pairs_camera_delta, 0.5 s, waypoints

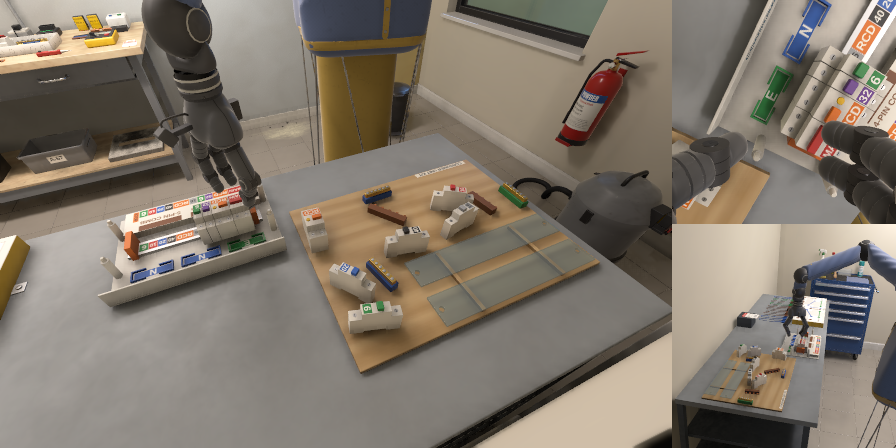R -189 -67 561, 2 69 72, -73 -48 48, 56, tips 0 -40 177, 15 38 178, -15 39 178. Base. Camera 1337, -3 -70 -71

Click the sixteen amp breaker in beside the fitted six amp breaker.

position x=+195 y=-6 z=-4 rotation rx=-1.2 ry=-20.5 rz=-22.1 grip=+1 thumb thumb_x=+0 thumb_y=+0 thumb_z=+0 middle middle_x=+0 middle_y=+0 middle_z=-1 | base forward=+0 left=+0 turn_left=+0.0
